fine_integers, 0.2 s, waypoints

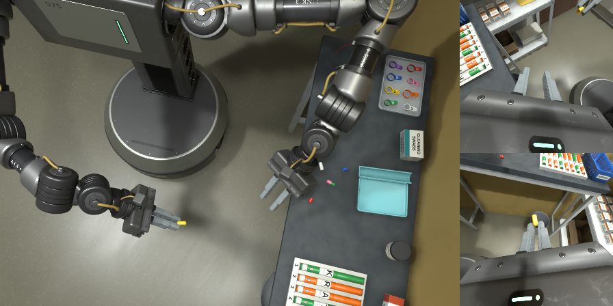R 509 276 65, 7 82 -57, 92 17 36, 9. L 403 492 88, 64 -34 -69, -63 -74 -23, 28. Camera 568 431 1085, -25 -6 -97, -23 97 0
50911,27556,6452,-13772,-20064,-11114,874,40297,49250,8835,26028,-10985,12159,2760

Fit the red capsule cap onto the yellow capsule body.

51285,27393,7180,-15824,-17074,-9967,650,36665,56738,9235,27212,-6893,11633,2760
